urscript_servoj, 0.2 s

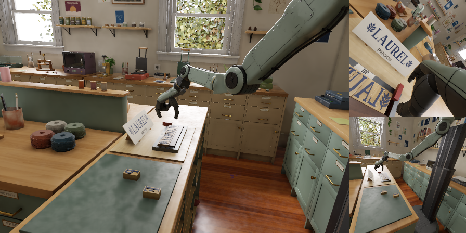R joints 49 38 55 18 -62 -53, 601 -504 942, -7 -20 -98, 100 -7 -6, 46, tips 19 11 149, 19 101 150, 8 53 90, -13 48 80. Torso joints 779. Base. Camera 331 595 1305, 20 -93 -31, -97 -22 4
servoj([0.8468, 0.6672, 0.9554, 0.3139, -1.0816, -0.9282])
rq_move(152)
set_thumb([0.019, 0.011, 0.149])
set_index([0.019, 0.101, 0.150])
set_middle([0.008, 0.053, 0.090])
set_ring([-0.013, 0.048, 0.080])
set_torso([0.779])
set_base([0.000, 0.000, 0.0000])

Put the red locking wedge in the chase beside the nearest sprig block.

servoj([0.8457, 0.6680, 0.9469, 0.3169, -1.0708, -0.9314])
rq_move(151)
set_base([0.000, 0.000, 0.0001])
